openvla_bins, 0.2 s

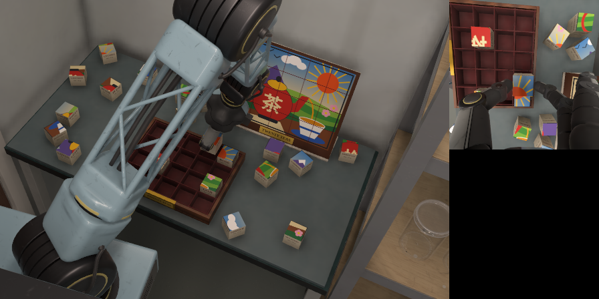R -31 -39 1447, -27 46 85, 43 -73 53, 40, tips 0 -34 176, 30 112 167, 0 29 178, -30 113 167. Base. Camera 1242, 6 -60 -79

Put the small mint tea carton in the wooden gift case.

127 131 134 127 127 129 43 128 128 128 128 128 128 128 128 128 128 128 128 128 128 128
